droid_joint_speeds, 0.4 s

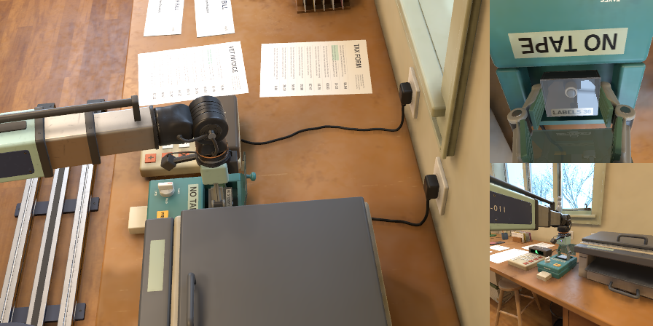R joints -9 85 68 87 0 -85 10, 655 99 62, 0 0 -100, 1 100 0, 59. Torso joints 609. Camera 758 -951 1264, -3 69 -72, 100 -4 -8

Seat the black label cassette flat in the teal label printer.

[0.00, -0.02, 0.001, 0.001, 0.01, 0.02, 0.00, 0.50, 0.000]
